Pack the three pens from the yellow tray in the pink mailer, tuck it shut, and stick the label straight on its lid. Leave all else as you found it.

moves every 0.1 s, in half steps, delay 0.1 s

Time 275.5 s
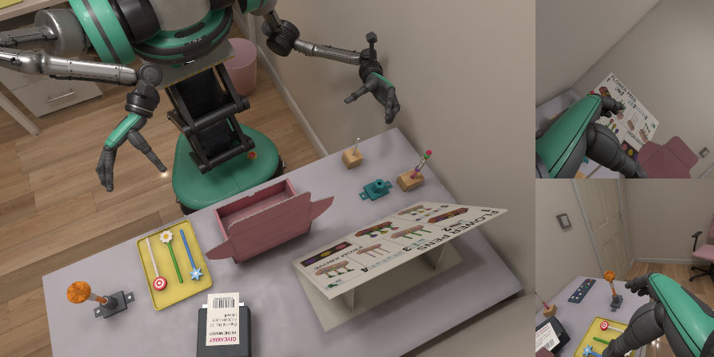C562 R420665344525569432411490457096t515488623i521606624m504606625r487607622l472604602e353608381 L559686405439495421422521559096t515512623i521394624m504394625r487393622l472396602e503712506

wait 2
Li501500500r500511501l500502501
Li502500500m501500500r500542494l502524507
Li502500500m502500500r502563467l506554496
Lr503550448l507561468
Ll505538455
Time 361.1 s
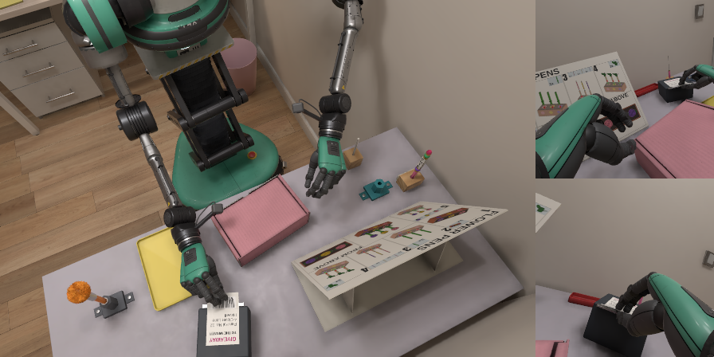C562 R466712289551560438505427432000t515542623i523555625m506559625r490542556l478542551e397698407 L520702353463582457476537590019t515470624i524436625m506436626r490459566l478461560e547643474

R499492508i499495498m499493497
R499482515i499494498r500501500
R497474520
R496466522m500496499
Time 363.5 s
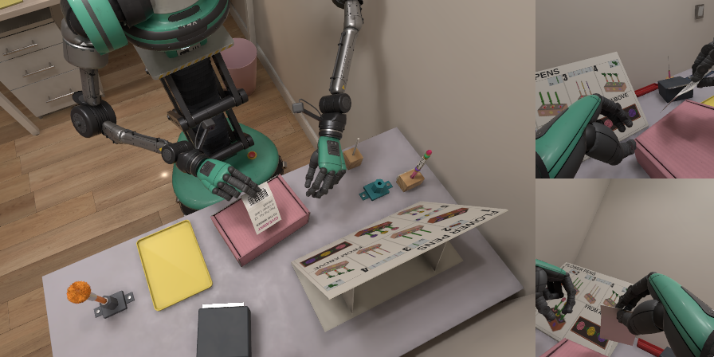C562 R485685346579551467532418453000t515544623i523554625m506556625r490543556l478542551e364698410 L520702353463582457476537590019t515470624i524436625m506436626r490459566l478461560e547643474

hold
hold
R500526500504502495500 L493502491
R501552503508504490500 L483506483
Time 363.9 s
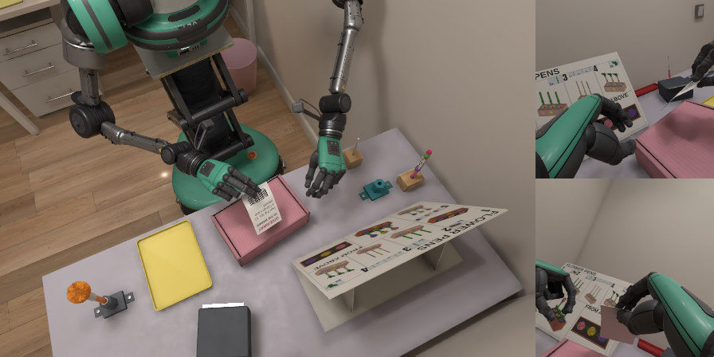C562 R484685346580551467533418453000t515544623i523554625m506556625r490543556l478542551e364698411 L520702353463582457476537590019t515470624i524436625m506436626r490459566l478461560e547643473

R499556502508504488500i499493497 L478510479
R497538503508504488500 L478510477
R493528508506504489500 L480510478
R491530514505502493500 L480508478
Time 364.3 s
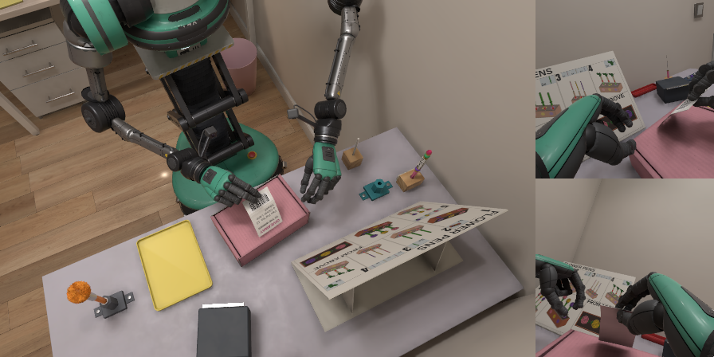C562 R484695346583546468525419447000t515543623i523553625m506556625r490543556l478542551e369703421 L516704349463582457476537590019t515470624i524436625m506436626r490459566l478461560e545647469

R490532516 L479508480500498500500
R489534513 L479508480
R491536514 L478510479
R492536512 L480508478
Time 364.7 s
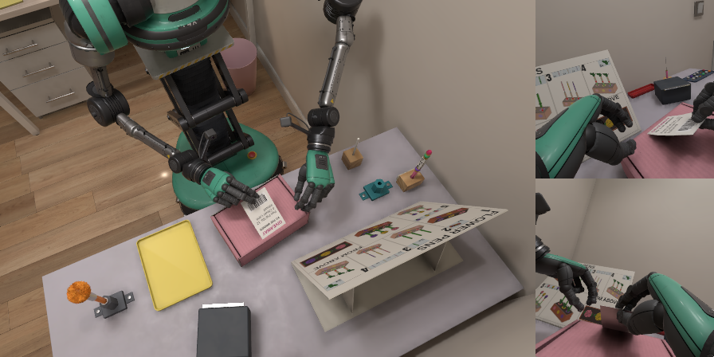C562 R483700348584544468522419446000t515543623i523553625m506556625r490543556l478542551e369704426 L512706345463582457476537590019t515470624i524436625m506436626r490459566l478461560e543650466

R494530511 L478508479
R492522510 L479506480
R495510507 L488506487
hold
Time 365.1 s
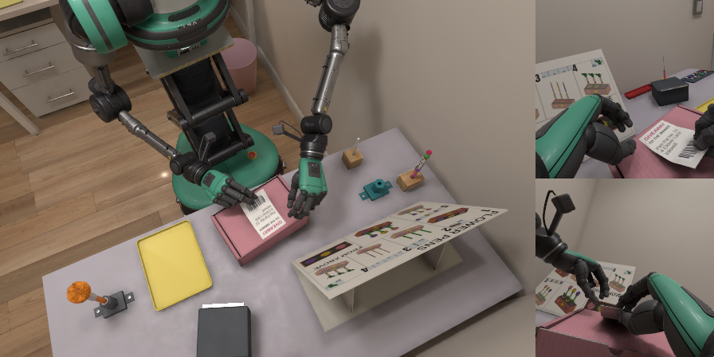C562 R481707351584544468522419446000t515543623i523553625m506556625r490543556l478542551e369705430 L508708340463582456476537590019t515470624i524436625m506436626r490459566l478461560e539654461

hold
R500500500
hold
hold
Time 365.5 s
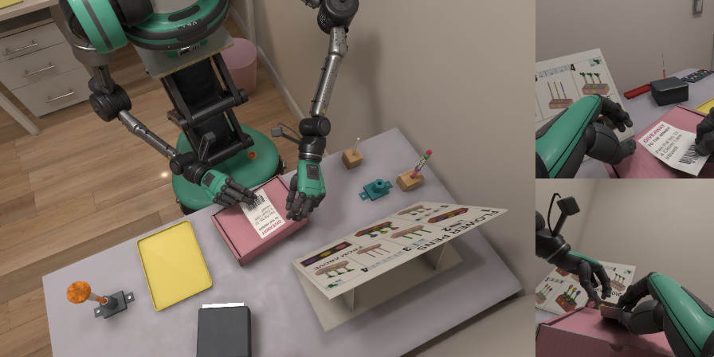C562 R481707351584544468522419446000t515543623i523553625m506556625r490543556l478542551e369705430 L507708340463582456476537590019t515470624i524436625m506436626r490459566l478461560e539654461

L499498502
L499496502
hold
hold
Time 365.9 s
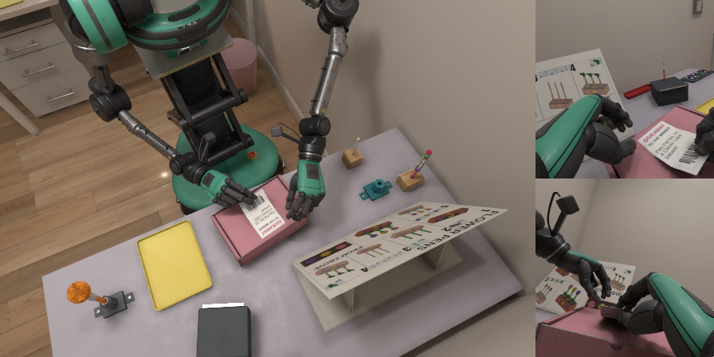C562 R481707351584544468522419446000t515543623i523553625m506556625r490543556l478542551e369705430 L507708340463582456476537590019t515470624i524436625m506436626r490459566l478461560e539654461

hold
R498500499500504500500m500497499 L482502490
R496500499500506500500 L466504477500502500500e482504472
L448510467e471512462
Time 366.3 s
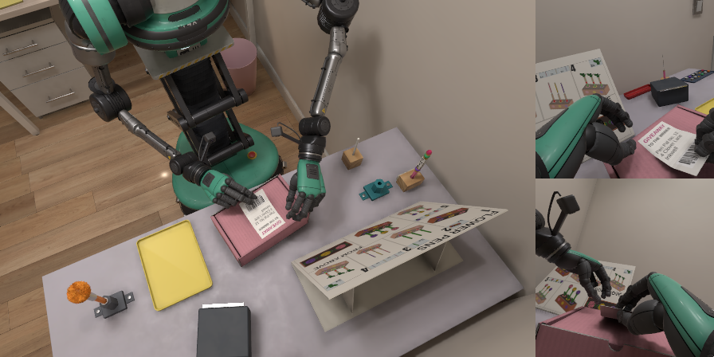C562 R481707351583544467522419446000t515543623i523553625m506556625r490543556l478542551e370705432 L505708339463582456476537590019t515470624i524436625m506436626r490459566l478461560e538654459

R497500501500502500500 L444514461
R500500500 L448520467
L466522477
L482524490
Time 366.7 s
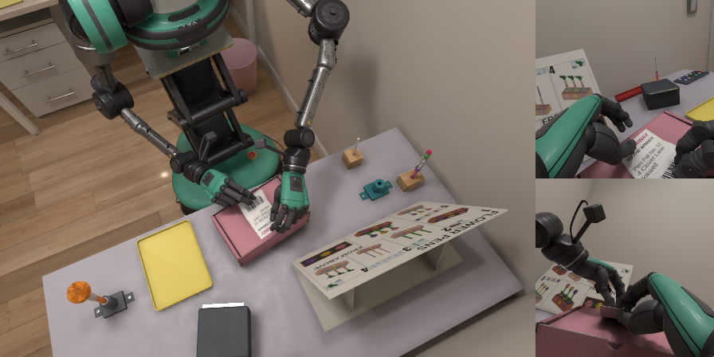C562 R480707350583544465521419445000t515543623i523553625m506556625r490543556l478542551e370705433 L495712332463582457477537590019t515470624i524436625m506436626r490459566l478461560e531659452

L495524496
L500516500
Lt498503501
Lt496506501
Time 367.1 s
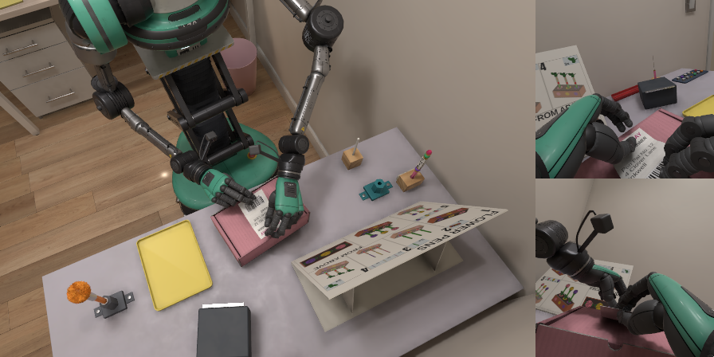C562 R481707351583544465521419445000t515543623i523553625m506556625r490543556l478542551e370705433 L494714331463582456477537590015t518466623i524436625m506436626r490459566l478461560e529661451

hold
Lt495508502
Lt494509502
Rt501507498i499495498m500497499 Lt494510502
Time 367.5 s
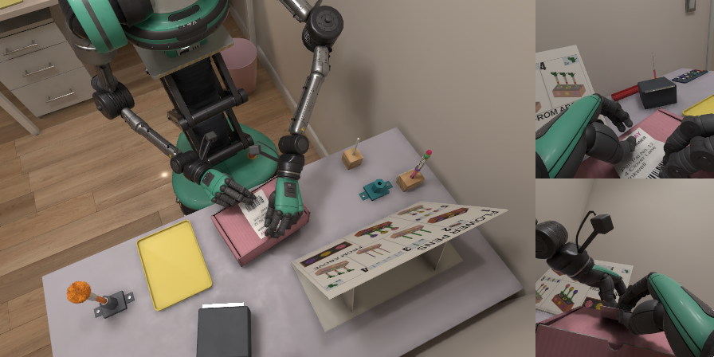C562 R481707351583544465521419445000t515543623i523553625m506556625r490543556l478542551e370705433 L493714331462582456476537590015t518466623i524436625m506436626r490459566l478461560e529661451

Rt500502499i500498499m500499499 Lt493511502
Rt500499500i500501500m500501500
Rt500499500i500501500 Lt493512502
Rt500498500i500502500m500502500 Lt493513502
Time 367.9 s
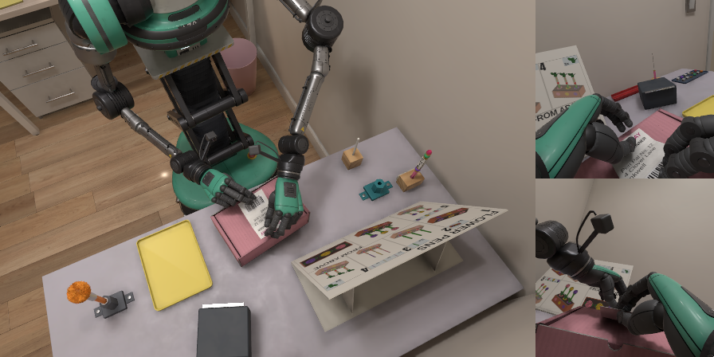C562 R480707351583544465521419445000t515542624i524554625m507557625r490543556l478542551e370705433 L493714331462582456476537590016t517467624i524436625m506436626r490459566l478461560e529661451

Rt500497500i500503500m500503500 Lt492513502
Rt500493500i500505500m500504500r500499501l500499501 Lt492514502
Rt500492500m500502500r500499502 Lt492514502
Rt501492500i500503500r500498506l501498505 Lt492515502
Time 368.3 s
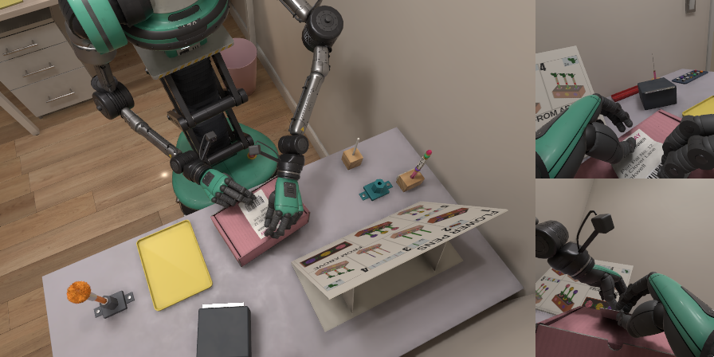C562 R480707351583544465521419445005t514539624i523557625m507560625r490543556l478542551e370705433 L493714331462582456476537590016t516467624i524436625m506436626r490459566l478461560e529661451

R500498500t501494500r500499504l501499503
Rt502496501i500501501r500499507l501499506 Lt491515501
R499500504r500499505 Lt491516501
R498500506t503499501r500499503l500499504
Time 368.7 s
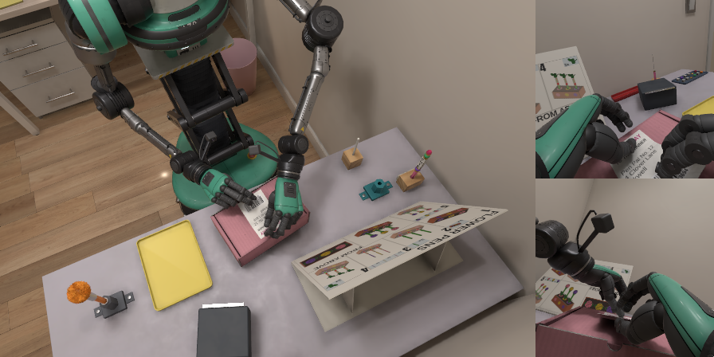C562 R480707351583544465521419445016t513530624i523561625m507561625r490541563l479539557e370705433 L493713331462582456476537590018t516469624i524436625m506436626r490459566l478461560e529661451

R497498509t503500501r500500502 Lt491516501
R494498511t503501500r500500501
R492500512t504502500
R492500512 Lt491513501
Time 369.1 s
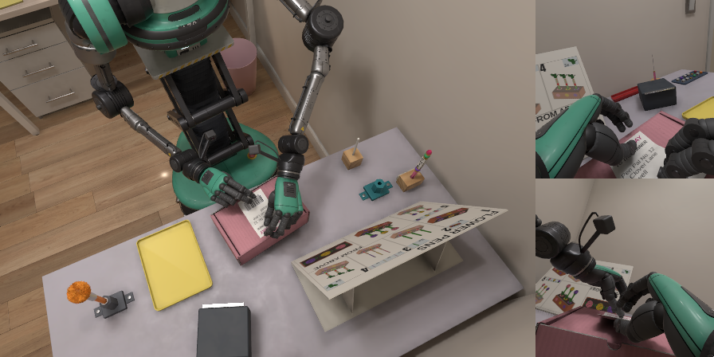C562 R480707352583544465521419446016t514530625i523560626m507561625r490540566l478539560e370705434 L493713331462582456476537590021t516472624i524436625m506436626r490459566l478461560e529660451

R491500514t504502500
R490498518 Lt490510501
R490500511t500501500
Rt498501499 Lt490509500
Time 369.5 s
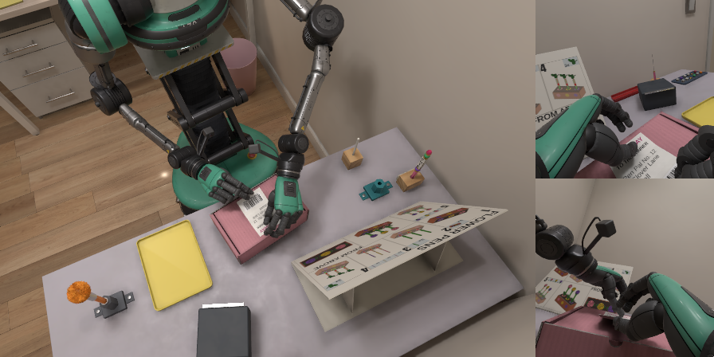C562 R478707355583544465521419445014t517532625i523560626m507561625r490540566l478539560e368705437 L493713331462582456476537590023t516474625i524436625m506436626r490459566l478461560e529660451

Lt490509500
Rt499500500
Lt490508500
Lt490507500
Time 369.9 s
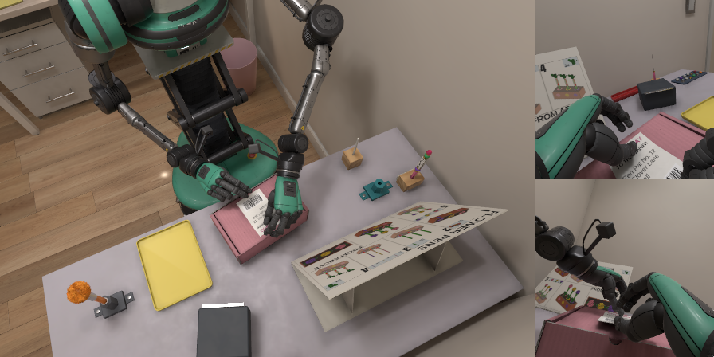C562 R477707356583544465521419445013t515532625i523560626m507561625r490540566l478539560e367705438 L493713331462582456476537590022t515473625i524436625m506436626r490459566l478461560e529660451

R502502494
Lt490507500
R504504495 Lt490506500
hold
Lt489506500
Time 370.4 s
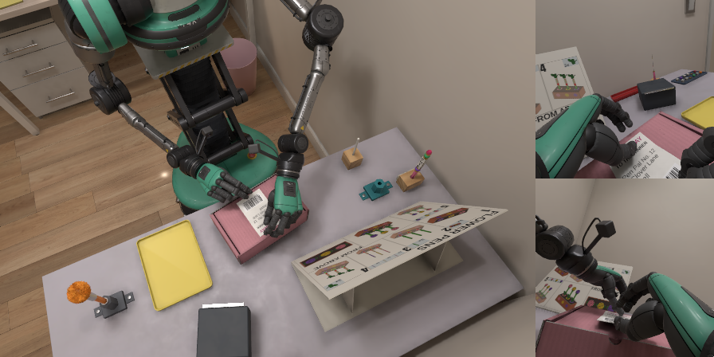C562 R478707355583544465521419445013t515533625i523560626m507561625r490540566l478539560e367705437 L493713331462582457476537590021t515473625i524436625m506436626r490459566l478461560e529660451

Lt489505500
R498492499t500495500i500505500m500505500 L502510505
R496480505t500489500i500511500m500511500 L498492516501498498500t490505500
R483466507t500485500i500516500m500516500 L489484530
R464454511t500486500i500514500m500514500 L475488546t496505500
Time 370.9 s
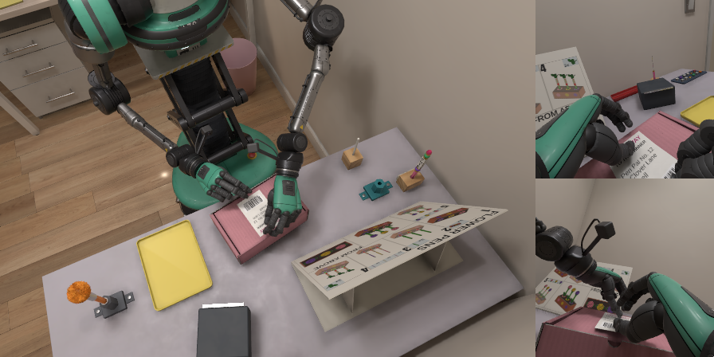C562 R477705356583544466521419445028t515525625i523568626m507568625r490540566l478539560e365704437 L492712333463582457476536590023t508474624i524436625m506436626r490459566l478461560e532661454

R439448506 L471504545t505498500
R415452500 L480526531t508495500
R403458493 L490532511t508495500
R401460491 L497522503
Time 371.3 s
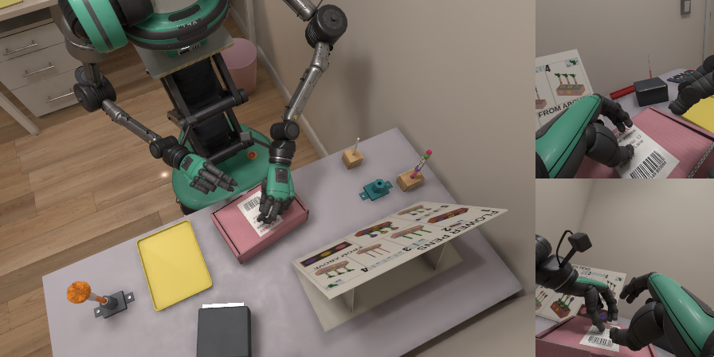C562 R463695357583545466521419445050t515514625i523579626m507580625r490540566l478539560e349698437 L488713341463582456476537590019t512470624i524436625m506436626r490459566l478461560e532667460

R412464490 L497506501t502503501e503496499
R429472492 L494484504
R453480494 L485476518t500507502
R477490498 L473482539t500503501
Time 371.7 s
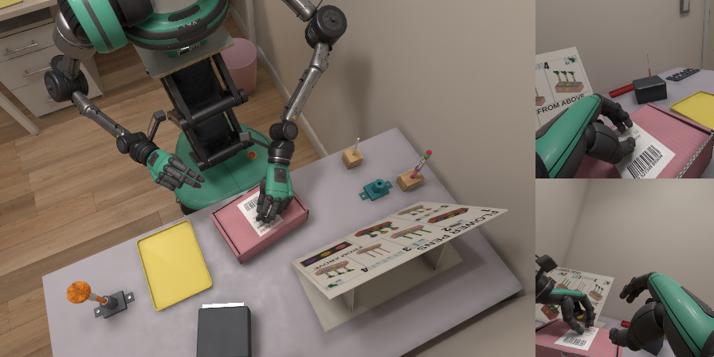C562 R448689355583545466521419445050t515514625i523579626m507580625r490540566l478539560e338691438 L487713341463582457476537590018t516469624i524436625m506436626r490459566l478461560e533666460

L472504543t499500500
L482526528
L492532510
L497520503
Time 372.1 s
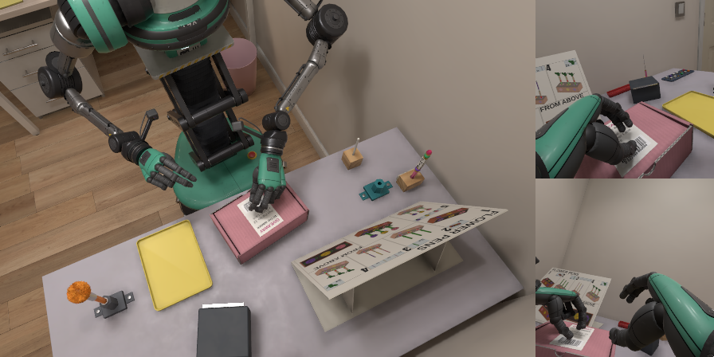C562 R445688355583545466521419445050t515514625i523579626m507580625r490540566l478539560e335689438 L483713348463582456476537590020t515471625i524436625m506436626r490459566l478461560e534670465

hold
Lt498505501
L501510498
R501500498 Lt497507501
Lt497508501
Lt496508502
Lt496509502
R500500500 Lt496509502
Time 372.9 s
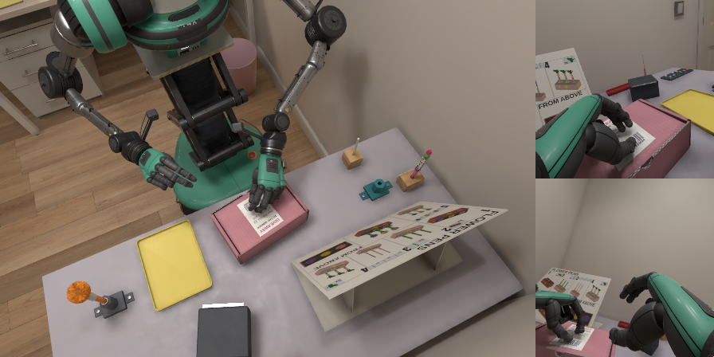C562 R445688355583545466521419445050t515514625i523579626m507580625r490540566l478539560e336689438 L482714348463582456476537590016t517467624i524436625m506436626r490459566l478461560e533671466

Lt495510502
hold
Lt495511502
Lt495512502
L500510500t495514502i500497500m500497500
L500498500t494522501i500492500m500492500
L501484503t494530500i500487500m500487500
R500498500 L512466513t495531498i500488500m500488500e520472509
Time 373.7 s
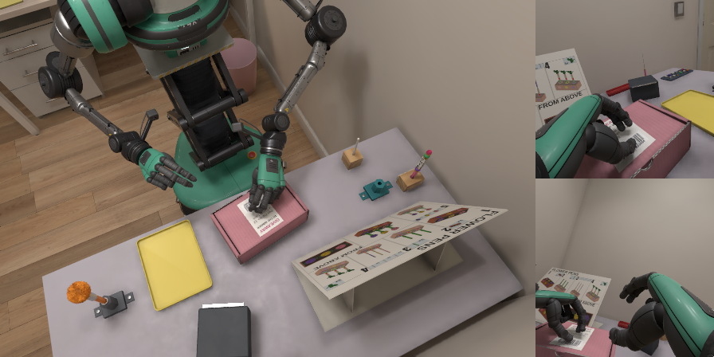C562 R445688355583545466521419445050t515514625i523579626m507580625r490540566l478539560e336689439 L482713348463582456476537590030t515476625i524431626m506431626r490459566l478461560e534670465

L527454526t497523497e532462524
L542448542t501503499e542458544
L554454557t504489501e546458561
R500500500 L560456564t504486502e545454571
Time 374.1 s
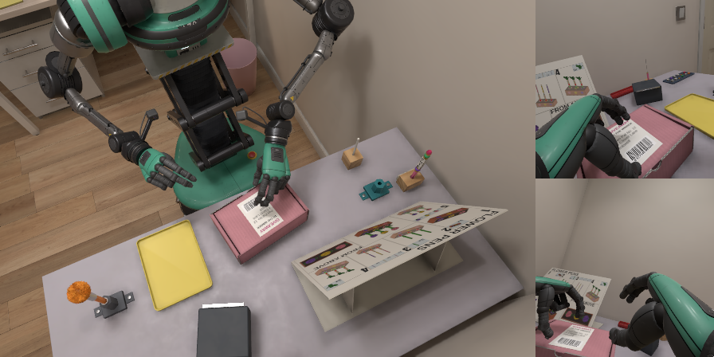C562 R445688355583545466521419445050t515514625i523579626m507580625r490540566l478539560e335689439 L488704355463582456476537590063t512499623i524421625m506421626r490459566l478461560e542662474

L562456564t502490501e540448573
L560456564t501495500
L559460561
L550464551
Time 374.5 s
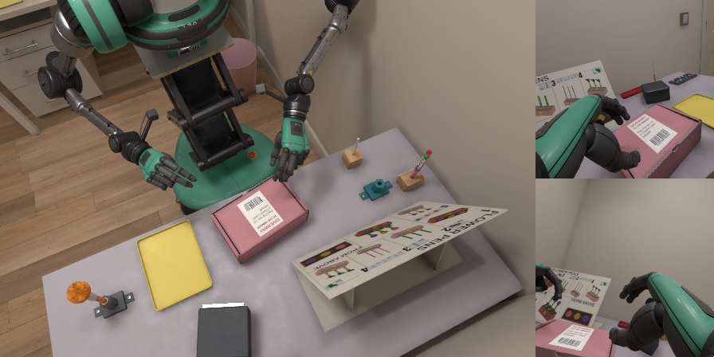C562 R445688355583545466521419445050t515514625i523579626m507580625r490540566l478539560e335689439 L501696368463582456476537590051t515487625i524421625m506421626r490459566l478461560e549652489

L537472539
L520484522
hold
hold
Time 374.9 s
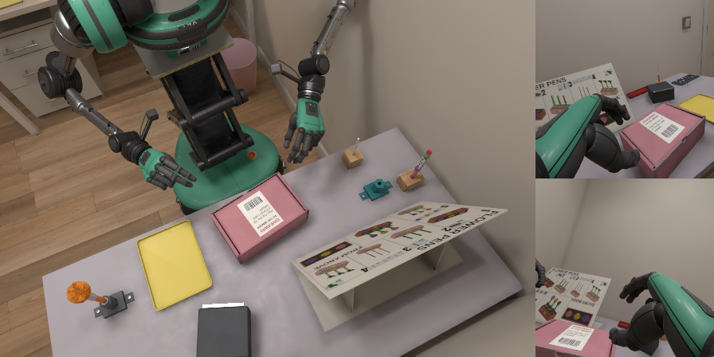C562 R445688355583545466521419445050t515514625i523579626m507580625r490540566l478539560e335689439 L508691375463582456476537590050t515486624i524421625m506421626r490459566l478461560e550647496

hold
hold
hold
hold
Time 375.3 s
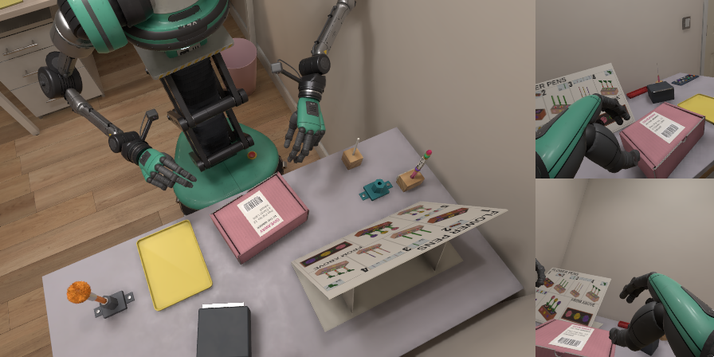C562 R445688355583545466521419445050t515514625i523579626m507580625r490540566l478539560e335689439 L508691375463582456476537590050t515486624i524421625m506421626r490459566l478461560e550647496

hold
hold
hold
hold
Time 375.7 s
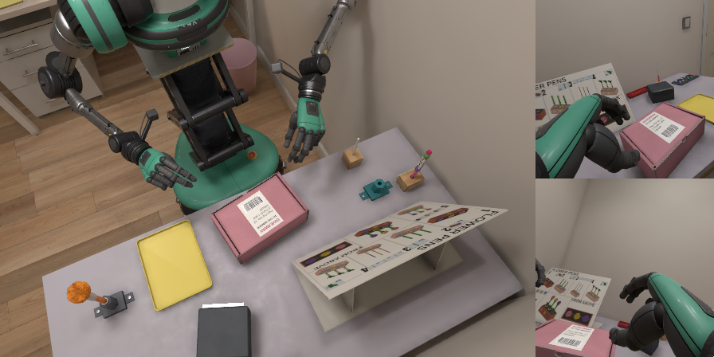C562 R445688355583545466521419445050t515514625i523579626m507580625r490540566l478539560e335689439 L508691375463582456476537590050t515486624i524421625m506421626r490459566l478461560e550647496

hold
hold
hold
hold
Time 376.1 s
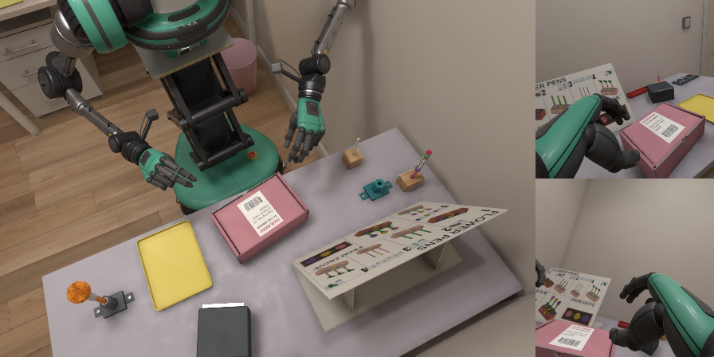C562 R445688355583545466521419445050t515514625i523579626m507580625r490540566l478539560e335689439 L508691375463582456476537590050t515486624i524421625m506421626r490459566l478461560e550647496

done
